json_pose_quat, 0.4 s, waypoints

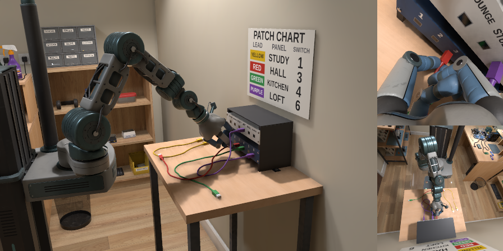R 611 15 904, 66 7 -75, 12 -99 1, 3, tips 0 -12 156, -15 0 129, 0 10 156, 23 0 97. Base. Camera 233 -1149 1372, 18 94 -30, 98 -20 -4
{"arm": {"position": [0.611, 0.015, 0.904], "rotation": [0.018, -0.932, -0.056, -0.357], "gripper": 0.003, "thumb": [0.000, -0.012, 0.156], "index": [-0.015, 0.000, 0.129], "middle": [0.000, 0.010, 0.156], "ring": [0.023, 0.000, 0.097]}, "base": [0.000, 0.000, 0.000]}

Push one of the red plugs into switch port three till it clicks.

{"arm": {"gripper": 0.007, "thumb": [0.000, -0.007, 0.148], "index": [-0.018, 0.000, 0.127], "middle": [0.000, 0.020, 0.156], "ring": [0.024, 0.000, 0.098]}}
